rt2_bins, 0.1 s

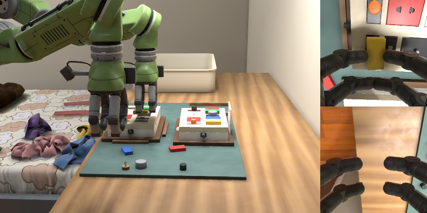R 472 -377 148, 0 0 -100, 4 100 0, 24, tips 18 -20 130, 18 20 130, -18 20 131, -18 -20 131. L 514 0 83, 0 1 -100, 1 100 1, 16, tips 19 18 131, 18 -14 131, -18 -6 128, -18 6 128. Base. Camera 610 -1187 430, -5 96 -27, 100 4 -2

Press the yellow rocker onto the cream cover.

0 128 128 128 128 128 128 207 128 128 128 128 128 128 128 128 128 128 128 128 128 128 127 128 129 127 253 128 128 128 128 128 128 128 128 128 128 128 128 128 128 128
